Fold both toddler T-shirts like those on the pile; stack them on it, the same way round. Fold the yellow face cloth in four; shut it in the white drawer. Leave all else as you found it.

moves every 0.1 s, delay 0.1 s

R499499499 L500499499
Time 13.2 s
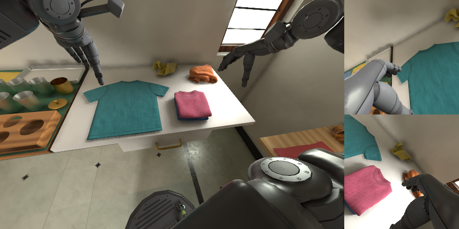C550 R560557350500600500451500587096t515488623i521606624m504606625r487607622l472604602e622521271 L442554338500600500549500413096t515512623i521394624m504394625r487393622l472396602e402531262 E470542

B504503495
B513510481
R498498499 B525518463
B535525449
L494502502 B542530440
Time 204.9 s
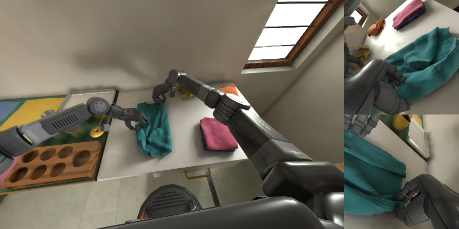C550 R480630386501599514401500510012t515532624i521561625m504558625r488554621l472559609e552576320 L454629336506600502405507469030t515478624i521433626m504432625r487433622l473424610e378573271 E492548

Rt500504500i500496500m500495500r500495500l501495500 Lt500496500i500506500m500505500r500506500l500504500
Rt500504500i500496500m500495500r500495500l501495500 Lt500496500i500506500m500505500r500506500l500504500
Rt500504500i500495500m500495500r500497500l500495500 Lt500496500i500506500m500505500r500506500l500504500
Rt500505500i500495500m500495500l500495500 Lt500496500i500506499m500505500r500506499l500505500
Rt500505500i500495500m500495500 Lt500496500i500507499m500505500r500506499l500505500
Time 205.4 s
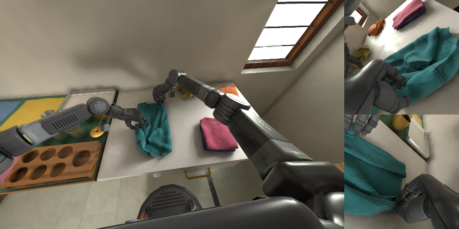C550 R480630386501599514401500510000t515538624i521555625m504551626r488547622l472551609e552576320 L454629336506600502405507469016t515472624i521442626m504440625r487442622l472430610e378573271 E492548

Rt500506500i500494500 Lt500496500i500506500m500505500r500506500l500505500
Rt500507499i500494498 Lt500495500m500505500r500505500l500506500
Rt500511497i499494498m500496498 Lt500495500i500505500m500505500r500505500l500506500
Rt502529488i498485494m501491495 Lt500495500i501506499m500505500r500505500l500506500
Rt505544476i497478489m502487492 Lt500495500m500505500l500506500
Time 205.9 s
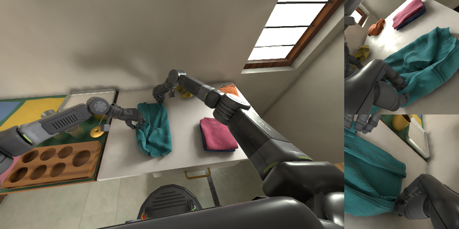C550 R480630386501599514401500510000t515538626i521551626m504548626r488547622l472549609e552576320 L454629336506600502405507469002t515466624i521449626m504447625r487450622l472439610e378573271 E492548

Rt506547471i497475486m502486491 Lt500495500m500505500l500506500
Ri497475487m502487492 Ll501506499
Lt501481493i498510496m500505497l501508499
Rt506544473 Lt504464483i497518491m501509494
Ri497472486 Lt506454473i496525486m501513492l500504500
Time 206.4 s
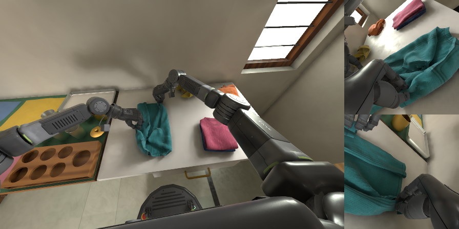C550 R480630386501599514401500510000t516542625i521553627m503546625r488547622l472549609e552576320 L454629336506600502405507469000t515465625i522451625m504451626r487453622l472449609e378573271 E492548

hold
hold
hold
L502499499
R500498499
hold
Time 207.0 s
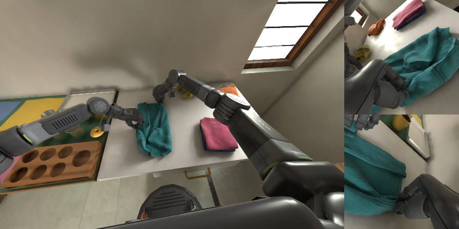C550 R479630386501599514401500510000t516542625i521553627m503546625r488547622l472549609e552576320 L455629336507600502405507469000t515464625i521450626m505452625r487453622l472451609e379573272 E492548

hold
R501499499
L502499500
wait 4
L502498499
R500499499
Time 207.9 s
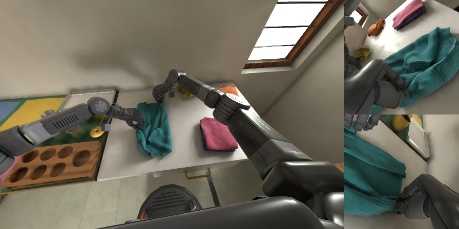C550 R479630386501599514401500510000t516542625i521553627m503546625r488547622l472549609e551576320 L455629336507600502405507469000t515464625i521450626m505452625r487453622l472451609e379573272 E492548

hold
hold
hold
L502499499
hold
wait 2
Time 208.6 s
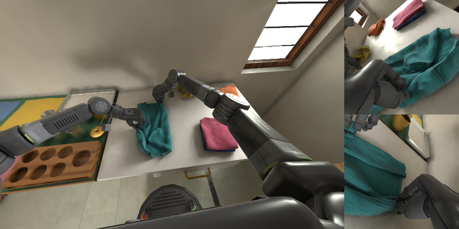C550 R479630386501599514401500510000t516542625i521553627m503546625r488547622l472549609e551576320 L456629336507600502405507469000t515464625i521450626m505452625r487453622l472451609e379573272 E492548

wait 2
R499497498500500499500 L503496499500501501500
R496495498 L507492499499503501500
R491494497501500498500 L512487499499505502500
R489494497501500497500 L515485498499506503500
R489493497502500496500 L516486497500507504500
R490494497502500496500 L517489497499507504500
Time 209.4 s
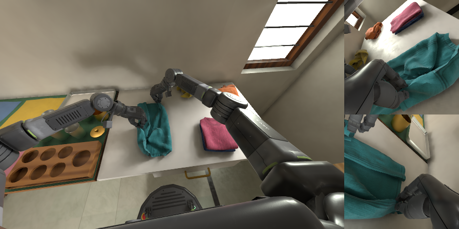C550 R475628385505599515401504510000t516542625i521553627m503546625r488547622l472549609e547574320 L460625336503600501403503476000t515464625i521450626m505452625r487453622l472451609e382571277 E492548

R491496496 L517493496499506503500
R492498497501500498500 L518496496499506503500
R492499497501500498500 L518499495500506503500
R492500497 L518500495500506503500
R493502497501500499500 L518502494500506503500
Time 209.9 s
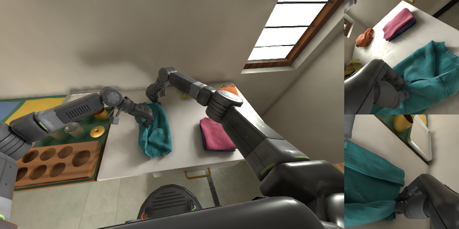C550 R471627384510598517401508510000t516542625i521553627m503546625r488547622l472549609e542573320 L468623334498600500401498486000t515464625i521450626m505452625r487453622l472451609e388570283 E492548

R493503497502500499500 L518503494500507503500
R494505497502500499500 L519505493500507503500e514499513
R495505497501500499500e493498500 L519506492500506503500
R497505498501499499500 L516507493500505503500
R498502499501499499500 L512506494500504502500
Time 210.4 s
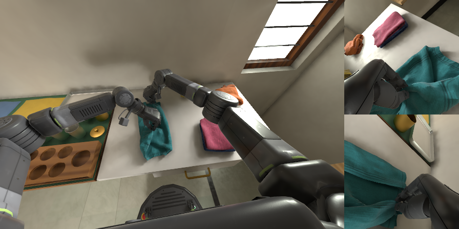C550 R467630383512598519401510510000t516542625i521553627m503546625r488547622l472549609e539572319 L476625331493600500400493497000t515464625i521450626m505452625r487453622l472451609e394570289 E492548

R499502498 L507504496
hold
L501499499
hold
hold
hold
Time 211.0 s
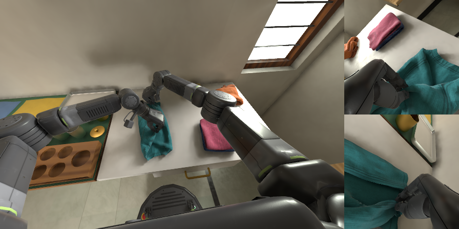C550 R467631383512597519401510510000t516542625i521553627m503546625r488547622l472549609e539572319 L479627330492600500400492500000t515463625i521450626m505452625r487453622l472451609e395570290 E492548

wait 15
Rt505542474i497473487m502490494l500501500 Lt506457475i496526486m500511493r500499500
Rt503528485i498484492m501499497r499507501l498506501 Lt503471486i498514494m500502497r499492501l498493501
Rt500499497i499505498m500516501r499516501l498517501 Lt501496497i500493499m499488499r499481501l498483501
Rt499480500i500517500m500528503r499524500l500524500 Lt500514500i500481501m498482501r499478500l500476500
Rt499476500i501520499m501524501r500519499 Lt500518500i501478499m499478500r501485499
Rt499477501i501516499m501515499r501511499l502510499 Lt500519501i500481499r501491499
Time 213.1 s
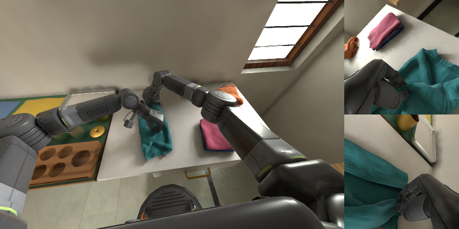C550 R467631383512597519401510510015t515535624i520563626m503565627r487565622l471568610e539572319 L479627330492600500400492500013t516467623i521439626m504438625r486434622l471432610e395570290 E492548

Rt500491500i500506499m501504498r501504500l501504499 Lt499508500i500492499m500492500r501495499l501496500
Rt500499500i500499500 Li500499500m500498500l501498500
Rm500499500r500501500 Lr500498500
Lm500501500
hold
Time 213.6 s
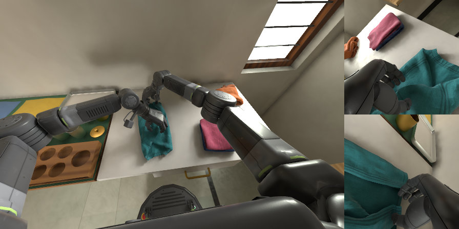C550 R467631383512597519401510510036t515521624i521572626m504572625r487573622l472575609e539572319 L479627330492600500400492500037t515479624i521428625m504428625r487427622l473425609e395570290 E492548

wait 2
R501499499499501502500 L501499499500499498500
R501499499499501505500 L502499499500497495500
R497499499499501508500 L508499498500495492500
R493498498499502510500 L514498496501494491500
R489496497499503510500 L518497494501493492500
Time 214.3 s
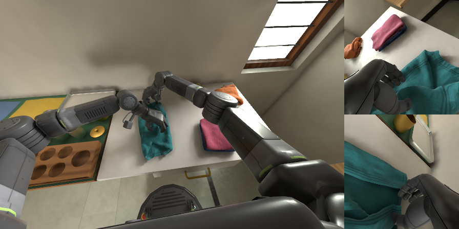C550 R465631383505598518401503511036t515521624i521572626m504572625r487573622l472575609e541575319 L481627330499600500400499495036t515479624i521428625m504428625r487427622l473425609e394573287 E492548

R491492496500504509500 L516494494501493494500
R497485496499504506500 L508489493500492497500
R505478496498504503500 L500484492500491500500
R510471496497504501500 L494478491500491501500
R513469495497504501500 L491476490500492501500
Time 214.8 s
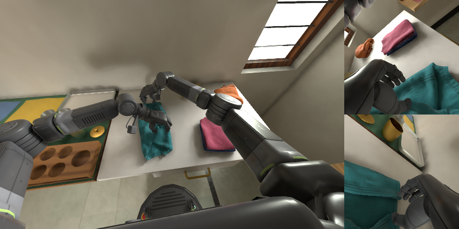C550 R463624382496599516402493518036t515521624i521572626m504572625r487573622l472575609e547574320 L485622327505600501402506482036t515479624i521428625m504428625r487427622l473425609e391571285 E492548

R515471493497504501500 L489477490500492501500
R516477492497504500500 L489482490499492502500e488485493
R516485492498503500500 L491488490499492501500
R515492492498503501500 L491494490500492501500
R516496491498503501500e520498499 L491497490500493500500
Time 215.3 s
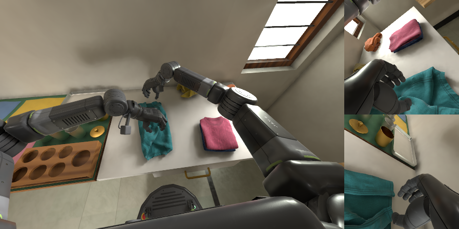C550 R470613379496599512403493524036t515521624i521572626m504572625r487573622l472575609e558571321 L480613322504600501405504468036t515479624i521428625m504428625r487427622l473425609e384565281 E492548

R516496490498503500500 L491498490500494500500
R517496488498502500500 L491498489500494500500
R517497487498502501500 L491498489500494500500
R518498486498503501500 L490498489500493499500
R519497485 L490498489500493499500
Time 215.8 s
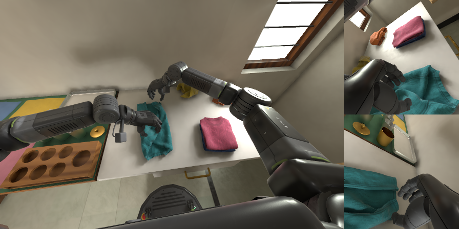C550 R478612374495599509405493529036t515521624i521572626m504572625r487573622l472575609e569571320 L475613318504600502410504457036t515479624i521428625m504428625r487427622l473425609e379565275 E492548

R520497484499502500500 L490498489501494500500
R520497483498503500500 L490498490501494500500
R520498482498503501500 L490499489500494500500
R521498481498502501500 L490499488500493500500
R522498481498502501500 L490499488500493500500
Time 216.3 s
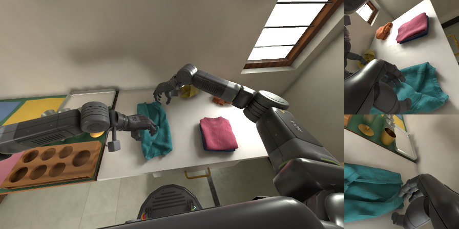C550 R488612366494600507406492534036t515521624i521572626m504572625r487573622l472575609e582572316 L469613313505600503415505447036t515479624i521428625m504428625r487427622l473425609e374565268 E492548

R522498480498502500500 L490499489500494500500
R523499478498503500500e527497488 L489499489500494499500
R524499477498503500500e528496487 L489499488500494499500
R525498477499503501500 L488499488500493500500
R524499477499502501500 L489499488500494500500
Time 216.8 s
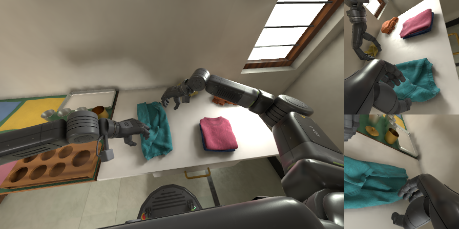C550 R499611355494600504408493538036t515521624i521572626m504572625r487573622l472575609e596571309 L464612307505600504422507438036t515479624i521428625m504428625r487427622l473425609e369565259 E492548

R520499481498502500500 L491498490501495500500
R514499486 L494499493501497500500
R507499492 L497499496500498500500
hold
hold
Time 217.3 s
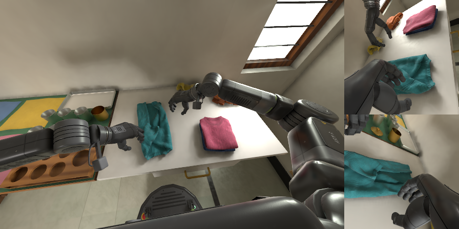C550 R507611348494600503409493540036t515521624i521572626m504572625r487573622l472575609e602571305 L460612304505600505426507433036t515479624i521428625m504428625r487427622l473425609e367564255 E492548

hold
hold
hold
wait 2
R497499490500502501500t500499501i500501500m500501501r500501500l500501500 L502500499500499500500i500499500m500499500r500499500l500499500
R495500478500503501500 L503500499500497500500
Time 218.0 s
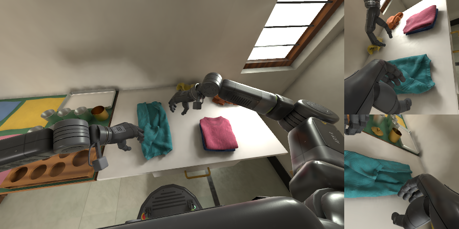C550 R506611347494600503409493541037t515521624i521572626m504573625r487573622l472575609e602571305 L460612304505600505426507433037t515479624i521428625m504428625r487427622l473425609e367564255 E492548

R492501465500505500500t500499500 L505502498500495500500
R490502457500507500500 L506504498500493500500
R489504454500507500500 L507507498500493500500
R489507456500507500500 L508509499500492500500
R489508459500508500500 L508510498500492500500e508510511
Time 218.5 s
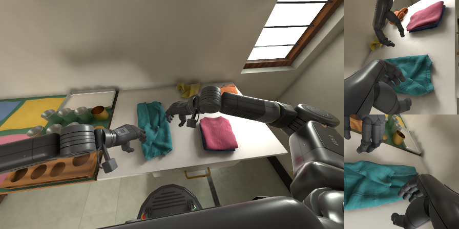C550 R501613328494600504414493551038t515520624i521573626m504573626r487574622l472575609e603574303 L463615304505600505434507425037t515479624i521427625m504427625r487426622l473424609e369568259 E492548

R489511462500507500500 L508512498500493500500e509510511
R489516465500505500500 L507515498500495500500
R490522468 L508518498
R492523476e491517498 L506517498
R495520483 L505514498
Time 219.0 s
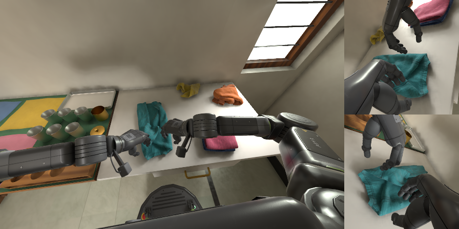C550 R496622311494600504418493557038t515520624i521573626m504573626r487574622l472575609e598584303 L467623303505600505440507420037t515479624i521427625m504427625r487426622l473424609e373574262 E492548

R497512491 L503508499
R499505496 L501503500
hold
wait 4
R501499501 L499499501
hold
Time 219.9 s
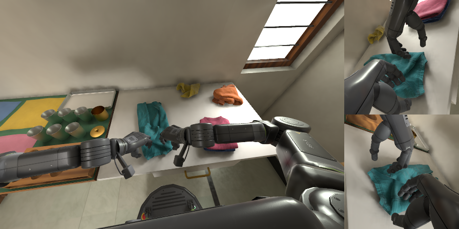C550 R495625309494600504418493557038t515520624i521573626m504573626r487574622l472575609e597586302 L467625303505600505440507420037t515479624i521427625m504427625r487426622l473424609e373576262 E492548

hold
hold
R500503499 L500503500
R500506499 L500506500
R500510499 L500510501
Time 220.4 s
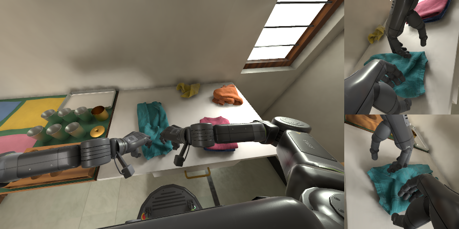C550 R496627309494600504418493557038t515520624i521573626m504573626r487574622l472575609e598587302 L467627303504600505440507420037t515479624i521427625m504427625r487426622l473424609e373576262 E492548

R500512500 L500512501
R500514500 L500514501
R500514500 L499514502
R500512499 L500512502
R500509499 L500508502
